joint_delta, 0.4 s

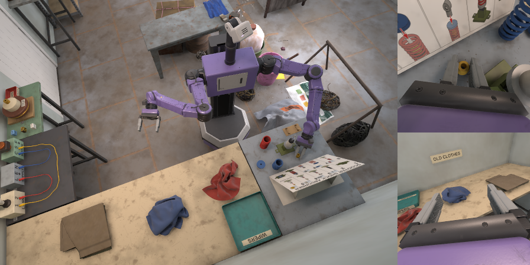R joints 99 -11 -95 136 -75 145 -154, 385 -561 319, 97 -24 -10, -24 -97 4, 94. L joints 89 70 69 90 114 24 -44, 629 342 22, 65 -43 -63, -55 -83 0, 25. Torso joints 680. Base. Camera 995 -277 1488, -41 0 -91, 17 98 -8

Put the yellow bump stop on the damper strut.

L672535417589244550818489 B500500500
